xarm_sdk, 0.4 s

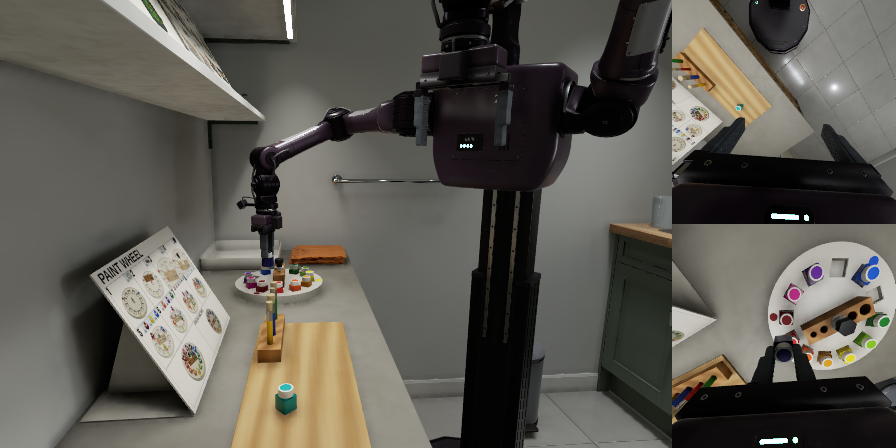R 269 -596 153, 0 1 -100, -93 -36 -1, 25. L 490 82 486, 0 0 -100, 0 100 0, 110. Base. Camera 1091 334 470, -77 -62 -18, -63 78 1
right.set_servo_cartesian([269.5, -596.1, 152.7, -179.7, 0.2, -68.9])
right.set_gripper_position(195)
left.set_servo_cartesian([490.3, 82.0, 485.9, 179.9, -0.1, -180.0])
left.set_gripper_position(850)
base.move(0.0, 0.0, 0.0)

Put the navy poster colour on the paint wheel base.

right.set_servo_cartesian([223.6, -697.5, 142.5, -179.9, 0.1, -73.1])
right.set_gripper_position(2)
left.set_servo_cartesian([490.3, 82.3, 486.0, 179.9, 0.0, -180.0])
base.move(0.0, 0.1, 0.0)
